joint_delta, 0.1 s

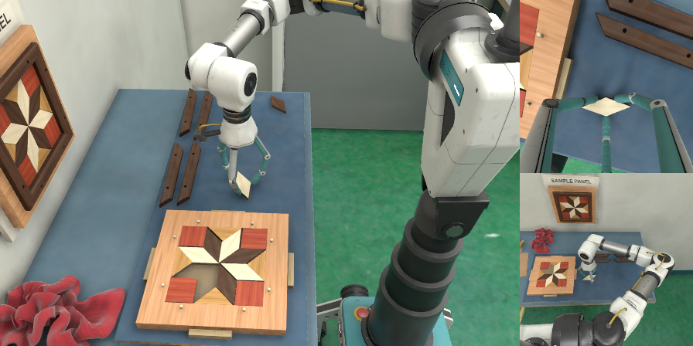R joints 81 49 -91 113 -101 85 -13, 427 -142 21, 0 0 -100, -21 -98 0, 39, tips 0 -26 199, 22 12 199, -24 14 199. Torso joints 341. Base. Camera 336 621 799, 4 -72 -70, -100 -4 -2

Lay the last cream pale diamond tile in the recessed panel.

R510500507506512512503485t500506499i492497498m510494498 B500500500
